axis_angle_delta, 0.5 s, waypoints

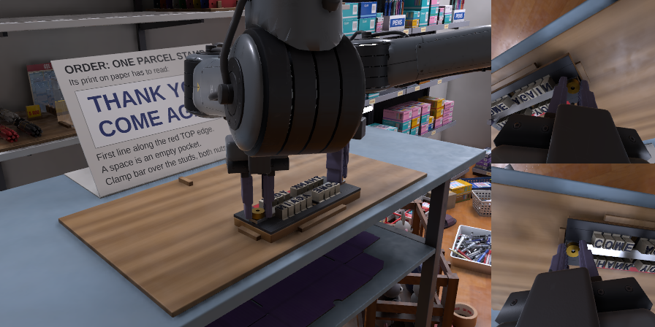R 226 -117 851, 0 0 -100, -30 95 0, 21. L 232 96 851, 0 0 -100, 63 78 0, 21. Base. Camera -245 574 1177, 68 -65 -34, -70 -72 -3

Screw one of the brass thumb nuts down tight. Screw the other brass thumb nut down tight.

right position: -0.1 0.1 0.0; rotation: 0.00 0.01 1.00 16.3; gripper: 3.6
left position: 0.0 0.0 0.0; rotation: 0.00 0.01 1.00 16.4; gripper: 3.6
